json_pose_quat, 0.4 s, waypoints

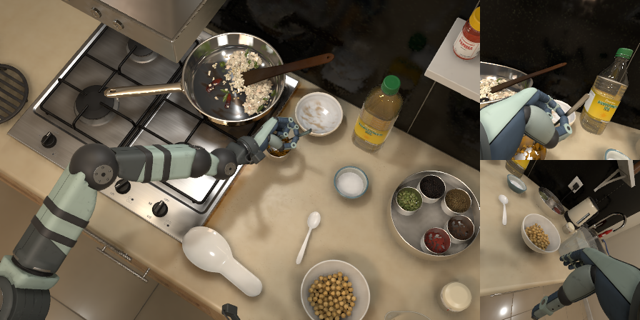R 561 34 129, 0 0 -100, 100 0 0, 81, tips 13 -10 103, 18 89 104, 3 90 105, -11 90 102. L 709 479 105, 89 -25 -37, -30 -95 -9, 0, tips 15 -31 91, 16 -44 92, 5 -38 53, -9 -36 47. Camera 464 -82 1388, 7 38 -92, 98 -22 -2
{"right": {"position": [0.561, 0.034, 0.129], "rotation": [0.000, -0.707, -0.707, 0.001], "gripper": 0.081, "thumb": [0.013, -0.010, 0.103], "index": [0.018, 0.089, 0.104], "middle": [0.003, 0.090, 0.105], "ring": [-0.011, 0.090, 0.102]}, "left": {"position": [0.709, 0.479, 0.105], "rotation": [0.049, 0.815, -0.150, 0.558], "gripper": 0.000, "thumb": [0.015, -0.031, 0.091], "index": [0.016, -0.044, 0.092], "middle": [0.005, -0.038, 0.053], "ring": [-0.009, -0.036, 0.047]}}

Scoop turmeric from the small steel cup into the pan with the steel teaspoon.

{"left": {"position": [0.707, 0.479, 0.103], "rotation": [0.049, 0.810, -0.151, 0.564], "thumb": [0.017, -0.039, 0.086], "index": [0.017, -0.038, 0.089], "middle": [0.005, -0.037, 0.054], "ring": [-0.009, -0.036, 0.048]}}
